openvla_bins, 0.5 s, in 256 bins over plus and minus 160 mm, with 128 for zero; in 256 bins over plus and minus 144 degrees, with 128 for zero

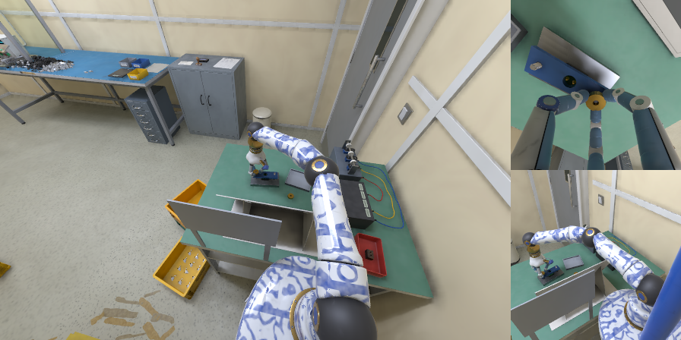R 3 7 920, 0 66 75, -100 -1 1, 23, tips 0 -20 146, 18 10 146, -16 9 146. Base. Head 11 49. Camera 766, 0 -66 -75

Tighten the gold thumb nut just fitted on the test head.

128 128 128 128 164 169 15 128 128 128 128 128 128 128 128 128 128 128 128 128 128
